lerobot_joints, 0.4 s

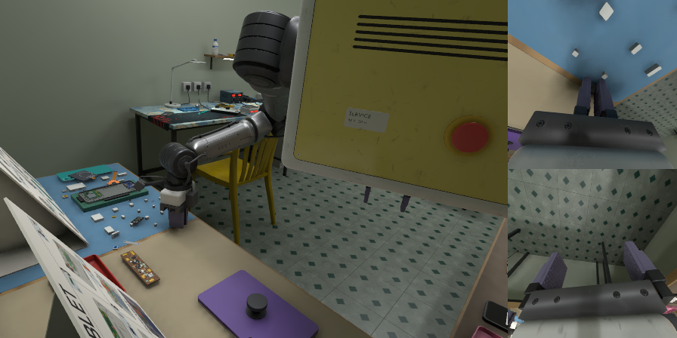R joints 81 18 -116 99 -104 64 -94, 446 -35 907, 0 0 -100, 0 -100 0, 94. L joints 66 7 137 130 -43 -77 -54, 96 462 862, -1 0 -100, 99 16 -1, 10. Torso joints 445. Base. Camera -499 28 1310, 87 34 -37, 40 -91 9
{"right_j1.pos": 80.9, "right_j2.pos": 17.6, "right_j3.pos": -115.7, "right_j4.pos": 98.6, "right_j5.pos": -104.2, "right_j6.pos": 63.7, "right_j7.pos": -93.7, "right_grip.pos": 100, "left_j1.pos": 65.7, "left_j2.pos": 7.0, "left_j3.pos": 137.0, "left_j4.pos": 129.8, "left_j5.pos": -42.7, "left_j6.pos": -76.8, "left_j7.pos": -53.6, "left_grip.pos": 11, "t1.pos": 445.2, "forward.pos": 0.0, "left.pos": 0.0, "turn_left.pos": 0.0}

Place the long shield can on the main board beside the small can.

{"right_j1.pos": 80.9, "right_j2.pos": 17.6, "right_j3.pos": -115.6, "right_j4.pos": 98.4, "right_j5.pos": -104.1, "right_j6.pos": 63.7, "right_j7.pos": -93.9, "right_grip.pos": 100, "left_j1.pos": 68.4, "left_j2.pos": 5.8, "left_j3.pos": 136.2, "left_j4.pos": 128.3, "left_j5.pos": -44.2, "left_j6.pos": -73.8, "left_j7.pos": -51.2, "left_grip.pos": 12, "t1.pos": 445.2, "forward.pos": 0.2, "left.pos": 0.0, "turn_left.pos": 0.0}
